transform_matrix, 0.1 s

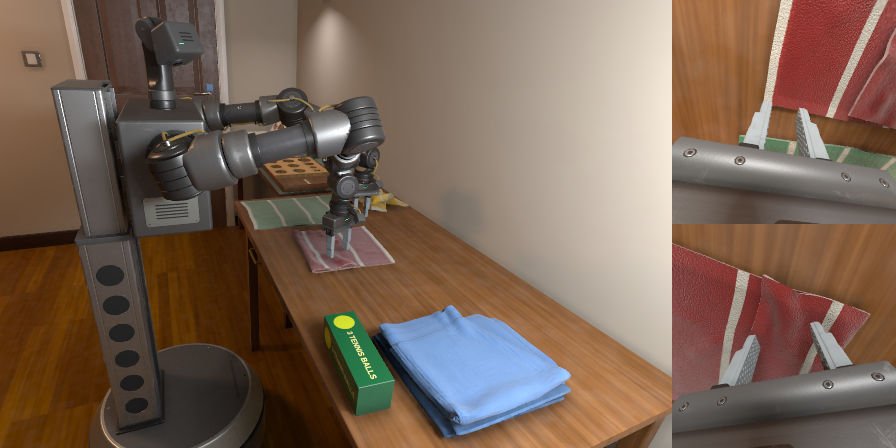R 491 -137 802, 0 0 -100, -88 -48 0, 63. L 650 51 827, 0 0 -100, -100 5 0, 30. Base. Camera 64 -1092 1353, 36 84 -41, 93 -37 6
right matrix: 0.476 -0.880 0.000 0.491 -0.880 -0.476 -0.002 -0.137 0.001 0.001 -1.000 0.802; gripper: 0.063
left matrix: -0.049 -0.999 0.000 0.650 -0.999 0.049 -0.001 0.051 0.001 0.000 -1.000 0.827; gripper: 0.030
base: 0.000 0.000 0.000

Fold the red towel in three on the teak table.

right matrix: 0.373 -0.928 -0.001 0.510 -0.928 -0.373 -0.002 -0.142 0.001 0.001 -1.000 0.820; gripper: 0.049
left matrix: -0.049 -0.999 0.003 0.650 -0.999 0.049 -0.001 0.051 0.001 -0.003 -1.000 0.826
